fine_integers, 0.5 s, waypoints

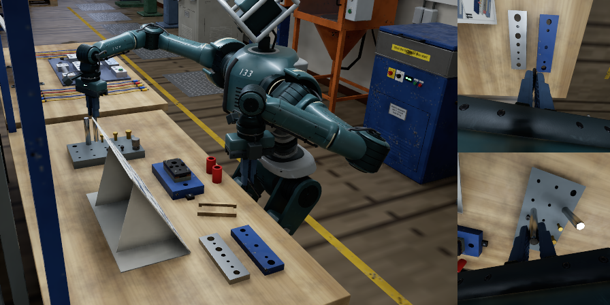R 523 -307 193, 0 -1 -100, 50 -87 1, 15. L 287 400 240, -1 -1 -100, -99 16 0, 5. Base. Camera 800 1300 809, -41 -80 -43, -90 44 4
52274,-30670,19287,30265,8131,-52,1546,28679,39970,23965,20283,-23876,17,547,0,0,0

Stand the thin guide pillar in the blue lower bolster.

41137,-13341,20879,30287,8202,-85,0,28665,39979,23988,20288,-23883,21,0,1,1,-1
